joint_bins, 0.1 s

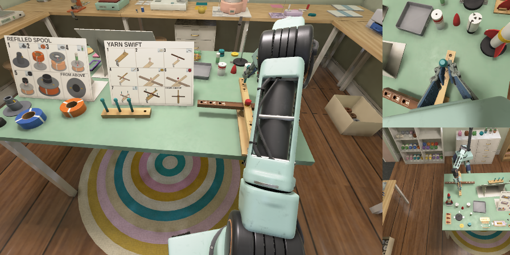R joints 20 51 -20 58 46 56 115, 728 -279 130, 51 13 -85, 24 -97 -1, 11. Torso joints 262. Base. Camera -2 122 597, 67 -11 -74, -16 -99 0

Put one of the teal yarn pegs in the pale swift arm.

128 128 128 128 128 128 128 0 128 128 128 128
